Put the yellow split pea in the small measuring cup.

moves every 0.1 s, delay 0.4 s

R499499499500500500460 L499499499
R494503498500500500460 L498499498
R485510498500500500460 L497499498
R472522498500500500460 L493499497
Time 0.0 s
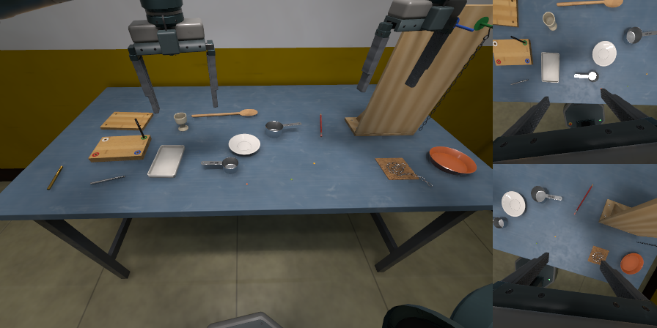C545 R588559374500600500598500519128e634510305 L463565361500600500598500519128e396512310

R461535498500500500460 L489499497
R456546499500500500466e486506520 L485500496
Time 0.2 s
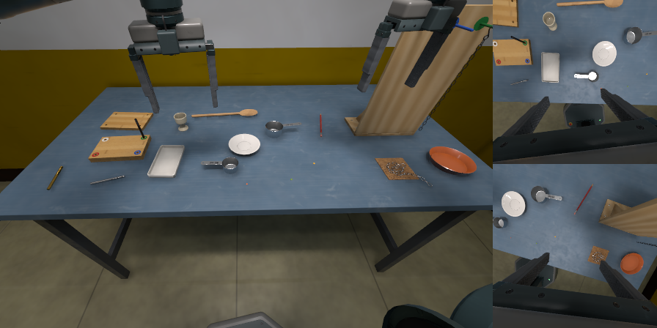C545 R588559374500600500598500519110e634510305 L463565361500600500598500519128e396512310

R455553499e485508522 L482500495
R460557498e486511522 L479499495
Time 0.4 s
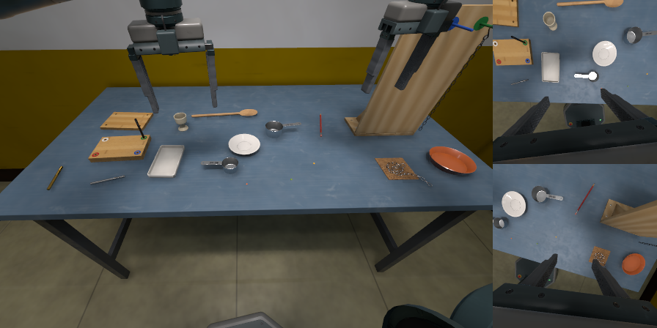C545 R586561374500600500598500519071e634510305 L463565361500600500598500519128e396512310

R464561498e487515522 L477499494
R470564498e488519522 L475499494
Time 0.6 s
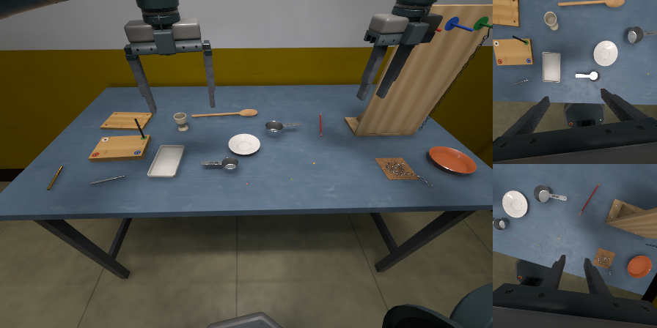C545 R579567374500600500598500519031e633511308 L461565361500600500598500519128e395512310

R475566498e488522522 L474499493
R480567498e490524520 L474499494
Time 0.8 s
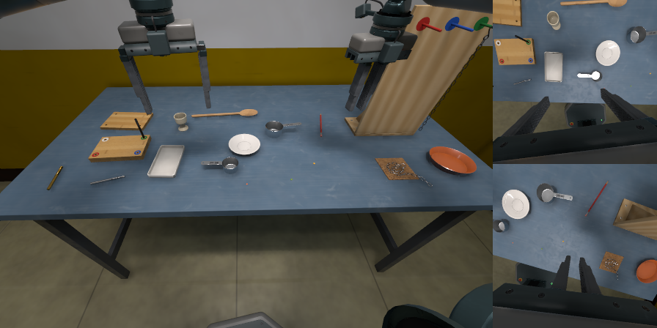C546 R572576374501600500598499519022e630512311 L458565360500600500598500519128e393512309

R485567498e491525519 L474499494
R489560498e494530517 L475499494
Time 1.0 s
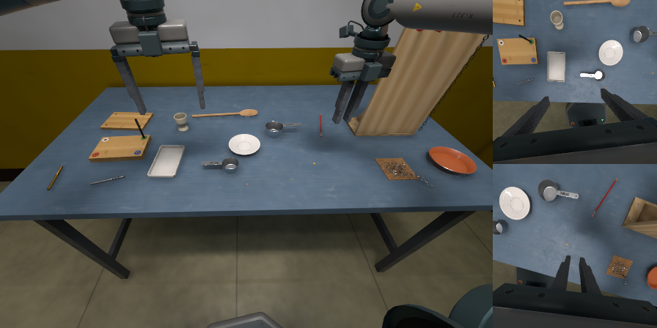C546 R567586374501600500598499519022e628514314 L455566359500600500598500519128e390513307

R493551498e497532514 L476499494
R496538498e499528510 L479499494
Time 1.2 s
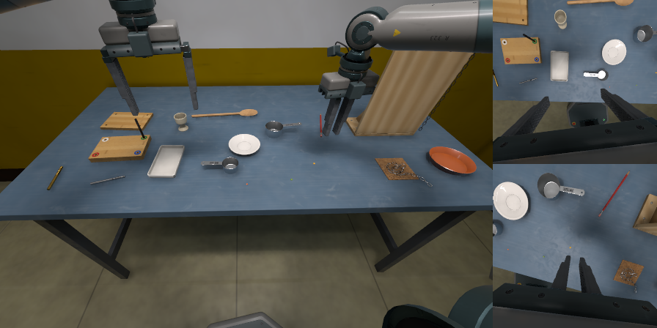C546 R563597374501600499598499519022e626517318 L450565359500600500598500519128e387513306

R498527499 L482499495
R499516499 L485499496
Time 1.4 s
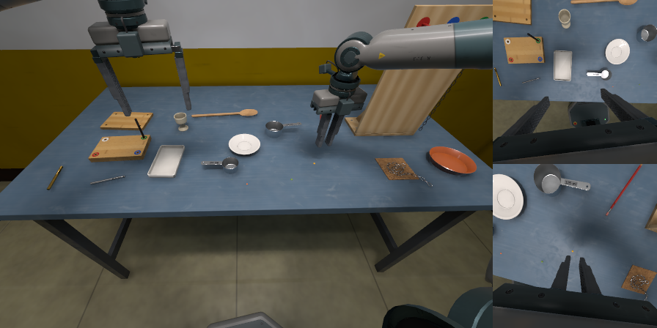C546 R561608374501600499598500519022e625521321 L446565358500600500598500519128e384513304

R499509499 L489499497
L493499497
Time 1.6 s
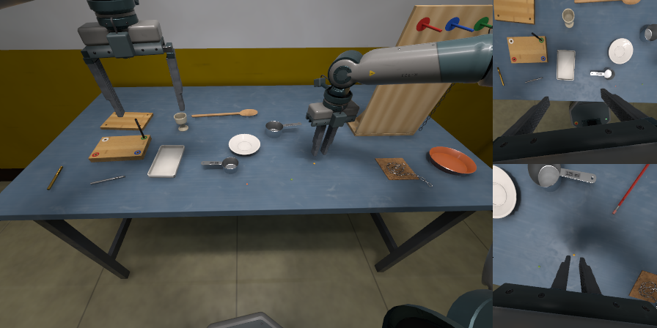C546 R560617374500600499598500519022e624526323 L443565357500600500598500519128e381514302

L496499498
hold
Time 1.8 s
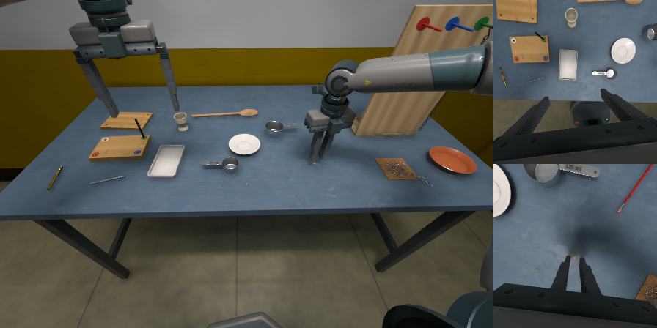C546 R560621374500600499598500519022e625529324 L440565356500600500598500519128e378514300

hold
hold
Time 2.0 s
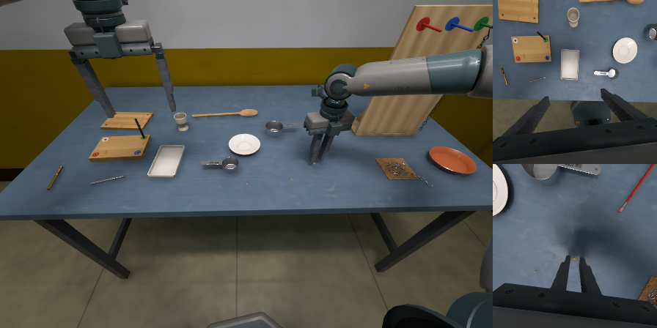C546 R560623374500600500598500519022e625531325 L438565356500600500598500519128e377515299

R500499499
hold
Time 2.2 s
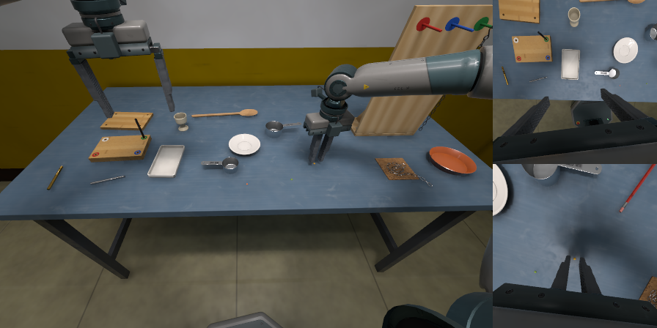C546 R559623374500600500598500519022e625531325 L438565356500600500598500519128e377515299

R500498498 L499499497
hold
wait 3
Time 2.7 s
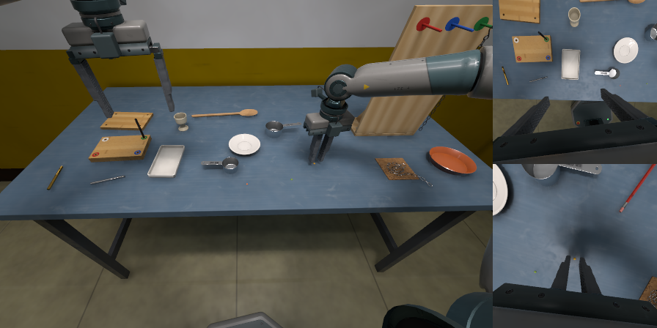C546 R559623374500600500598500519022e625531325 L438565356500600500598500519128e377515299

hold
R499501499
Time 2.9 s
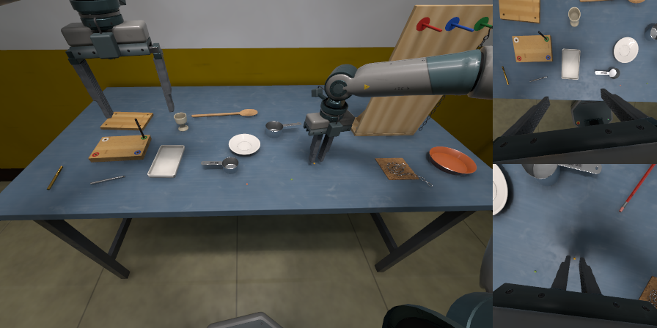C546 R560623374500600500598500519022e625531325 L438565356500600500598500519128e376515299

R499503499
R499505499
R499505499
R499505499
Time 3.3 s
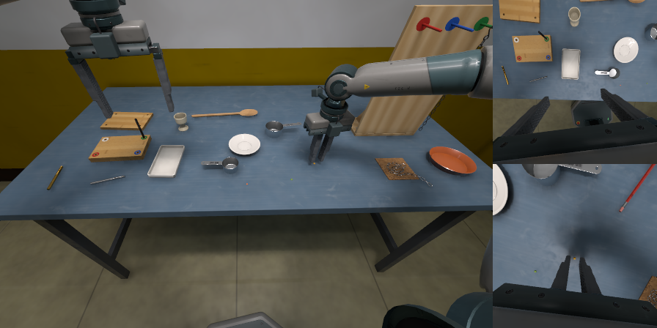C546 R560623374500600500598500519022e625531325 L437565356500600500598500519128e376515299

R500505499
R500505499
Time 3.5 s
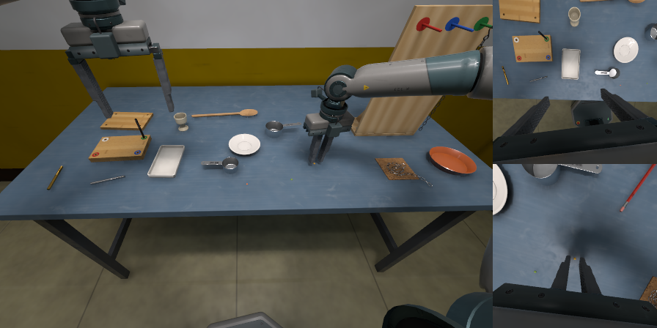C545 R559624374500600500598500519022e625531325 L437565356500600500598500519128e376515299

R500505499
R500505499
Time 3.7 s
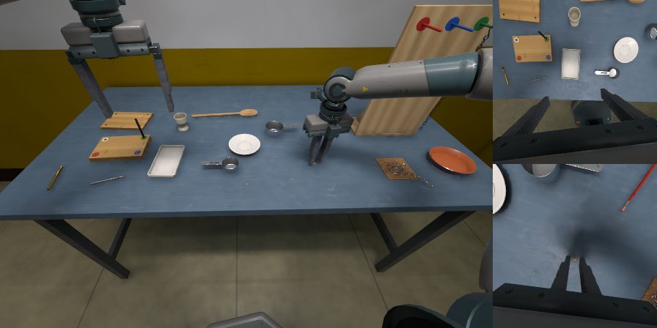C546 R559625374500600500598500519022e625532325 L437565356500600500598500519128e376515299

R499504498
R499504498
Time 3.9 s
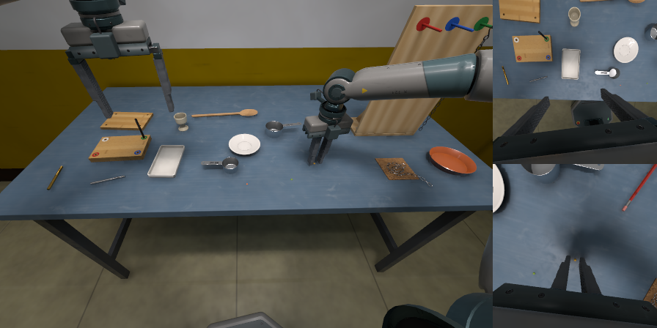C546 R559626374500600500598500519022e624532325 L437565356500600500598500519128e376515299

R499503498
R500499499
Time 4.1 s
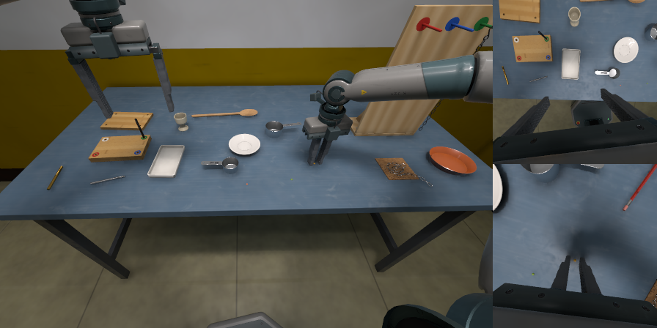C546 R559627374500600500598500519022e624532325 L437565356500600500598500519128e376515299

hold
hold
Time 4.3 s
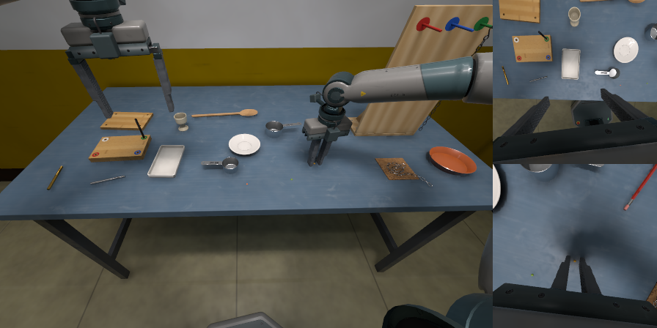C546 R559627374500600500598500519022e624533326 L437565356500600500598500519128e376515299

hold
hold
hold
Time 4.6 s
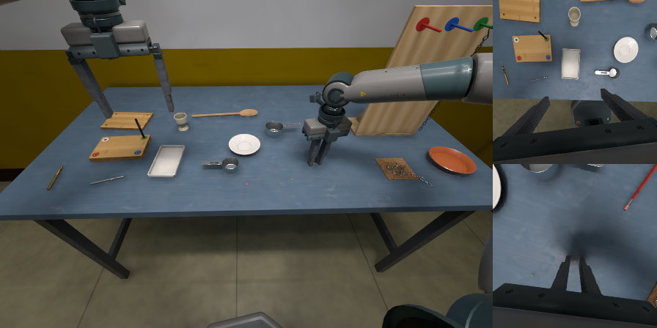C545 R559627374500600500598500519022e624533326 L437565356500600500598500519128e376515299

R499499498500500500497
R499500498
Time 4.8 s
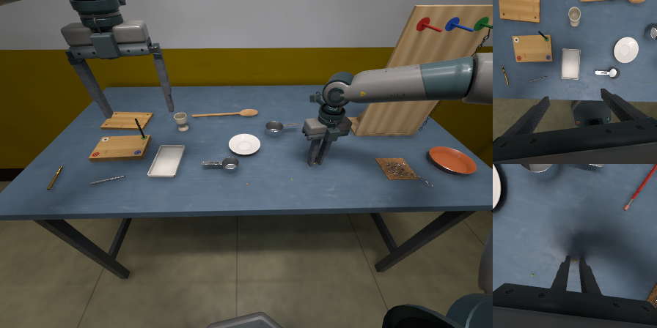C545 R559627374500600500598500519022e624533326 L437565356500600500598500519128e376515299

R499500498500500500497
hold
R500500499500500500497
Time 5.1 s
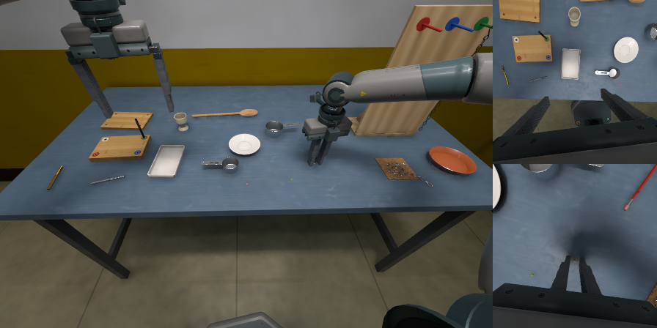C545 R559627374500600500598500519021e624533326 L437565356500600500598500519128e376515299

hold
R500500499500500500497
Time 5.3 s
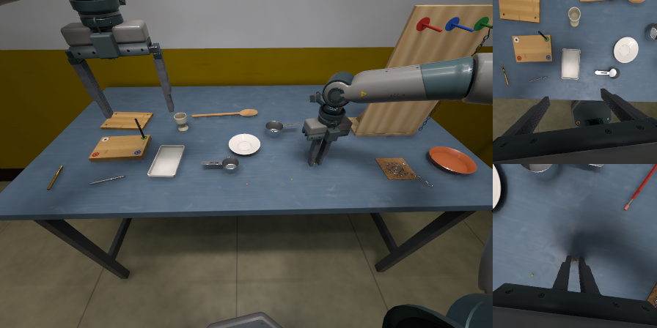C546 R559627374500600500598500519016e624533326 L438565356500600500598500519128e376515299

hold
R499500499500500500497
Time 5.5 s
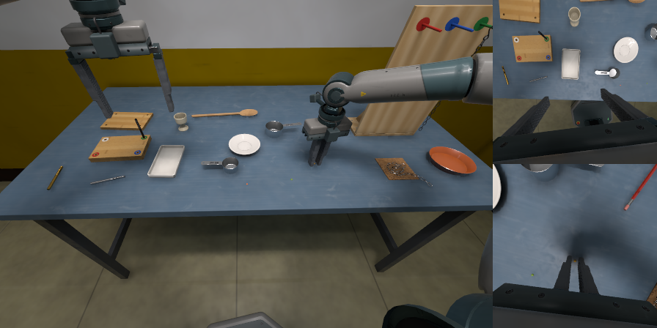C545 R559627374500600500598500519013e624533326 L438565356500600500598500519128e376515299

hold
R500500499500500500497
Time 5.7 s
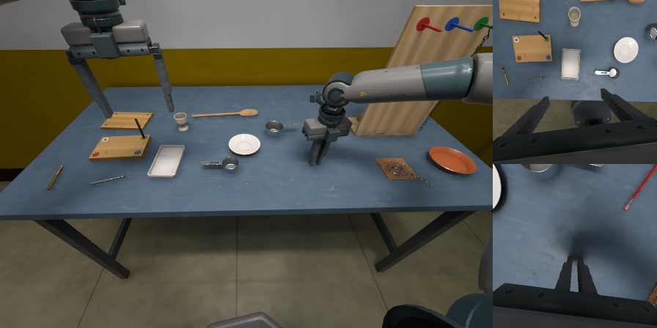C545 R559627374500600500598500519010e624533326 L437565356500600500598500519128e376515299

hold
R499496499
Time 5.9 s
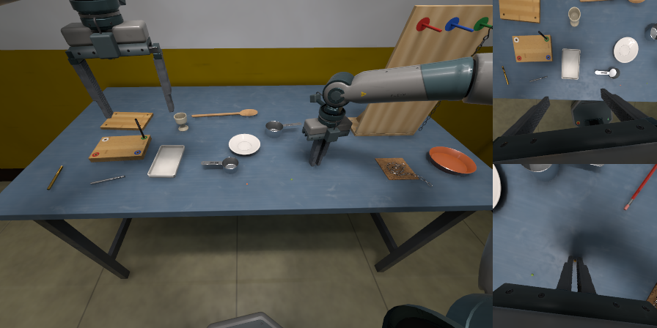C545 R559627374500600500598500519006e625533326 L437565356500600500598500519128e376515299

R499490499500500500507
R499479499
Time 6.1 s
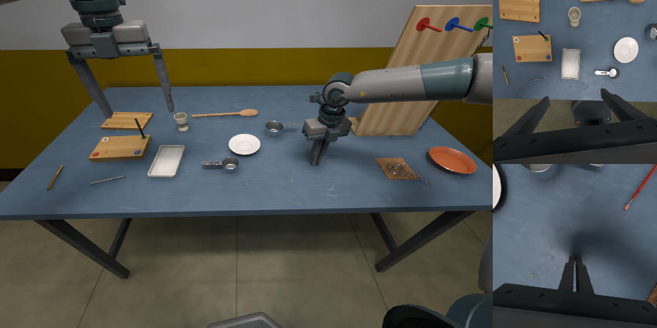C545 R559627374500600500598500519005e624533326 L437565356500600500598500519128e376515299

R498468499
R488462498
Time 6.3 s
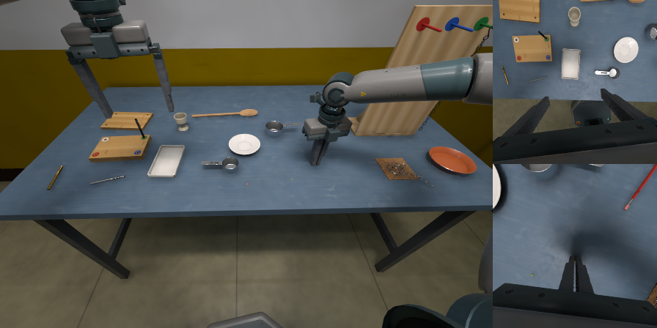C545 R559627374500600500598500519005e625533326 L437565356500600500598500519128e376515299

R472462497e481479509
R454470495e467480519
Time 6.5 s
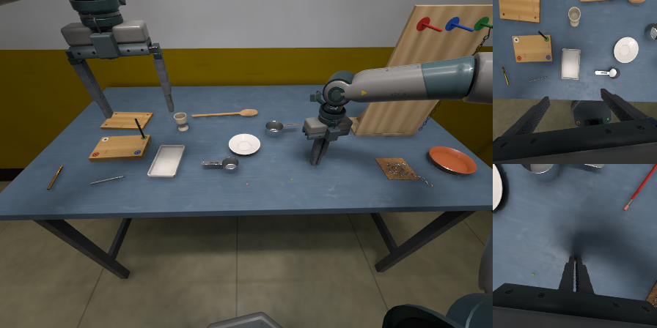C546 R559626374500600500598500519006e625533325 L437565356500600500598500519128e376515299

R441481495e456482526
R434490494e450487529
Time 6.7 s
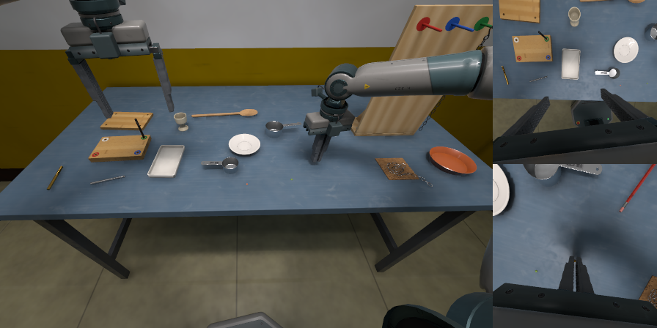C546 R559621374500600500598500519006e625531324 L438565356500600500598500519128e376515299

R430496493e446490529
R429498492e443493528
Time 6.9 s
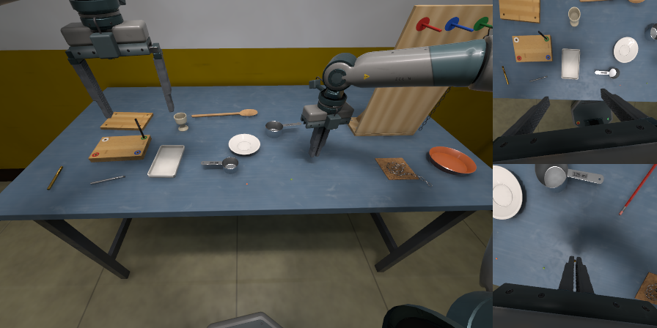C545 R554615374500600500598500519006e623528325 L437565356500600500598500519128e376515299

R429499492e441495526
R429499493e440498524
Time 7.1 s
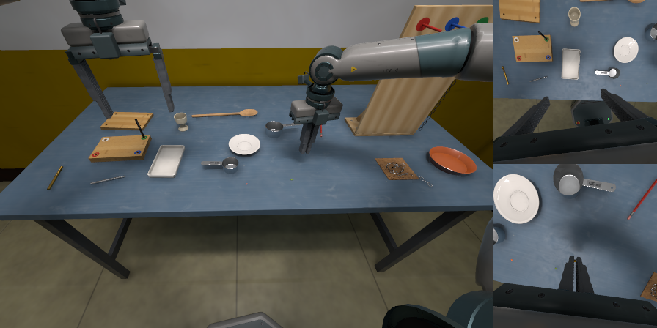C545 R544612373500600500598500519006e617525329 L437565356500600500598500519128e376515299

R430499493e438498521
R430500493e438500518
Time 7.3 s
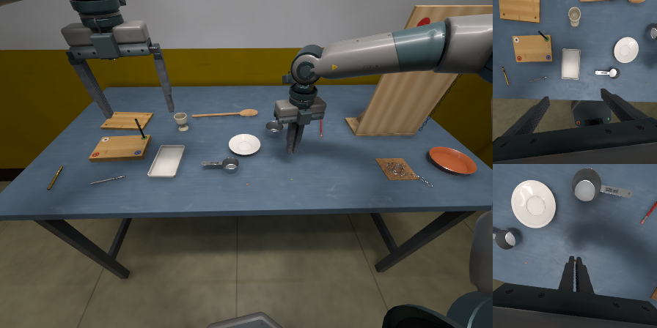C546 R533612372501600500598499519006e609523333 L438565356500600500598500519128e376515299

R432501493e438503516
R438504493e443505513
